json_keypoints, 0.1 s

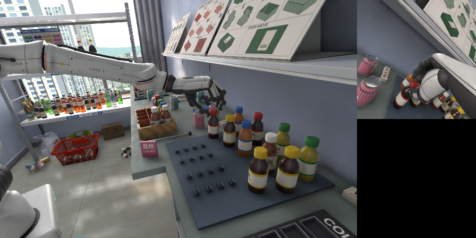R 793 -233 977, 42 -27 -87, 72 -48 50, 32, tips 22 39 176, 33 92 178, 9 93 178, -14 57 94, -30 55 84. Base. Camera 291 -667 1219, 55 74 -39, 78 -63 -8
{"arm": {"points": [742.6, -200.2, 1080.9, 773.7, -220.6, 963.8, 811.6, -245.7, 990.0], "thumb": [21.8, 38.9, 176.4], "index": [33.3, 92.3, 178.0], "middle": [9.3, 92.9, 177.9], "ring": [-14.4, 56.8, 94.2], "little": [-30.4, 55.3, 84.4]}, "base": [0.0, 0.0, 0.000]}

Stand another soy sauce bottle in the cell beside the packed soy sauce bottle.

{"arm": {"points": [741.7, -199.8, 1069.8, 775.5, -221.8, 954.6, 808.1, -243.4, 977.1], "thumb": [20.8, 41.5, 176.4], "index": [33.3, 87.3, 178.0], "middle": [9.3, 87.8, 177.9], "ring": [-14.5, 56.8, 94.1], "little": [-30.0, 55.3, 84.1]}}
